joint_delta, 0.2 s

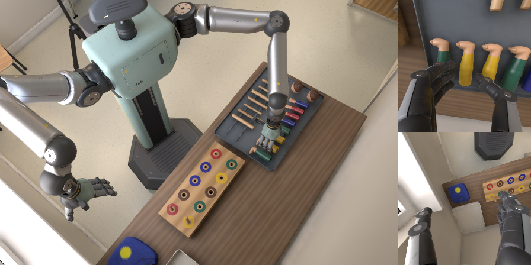R joints -5 141 11 104 -77 49 27, 431 -441 463, 0 0 -100, 0 100 0, 126, tips 0 -75 145, 23 74 147, 0 74 147, -23 74 147. L joints 97 44 -126 94 -52 1 62, 561 287 60, 11 -6 -99, -22 97 -8, 39, tips 0 29 145, 23 -28 147, 0 -28 147, -23 -28 147. Torso joints 772. Base. Camera 882 -292 1454, -37 24 -90, 64 76 -6

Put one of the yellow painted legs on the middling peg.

R499500500500500500500500i500500500m500500500r500500500 L491487499478502502494499t500500500i500500500m500500500r500500500 B500500500
